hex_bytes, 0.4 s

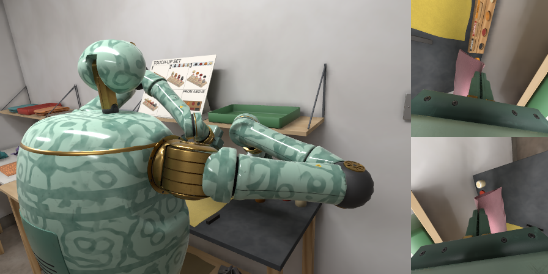R 182 351 832, 44 71 55, -45 70 -56, 2. L 31 352 946, 43 71 56, 44 -70 56, 2. Base. Camera 613, -2 28 96, 100 9 0

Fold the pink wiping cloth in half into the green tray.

7535A26339C27FB804FFF8B5A5462B622806817FCF800800800
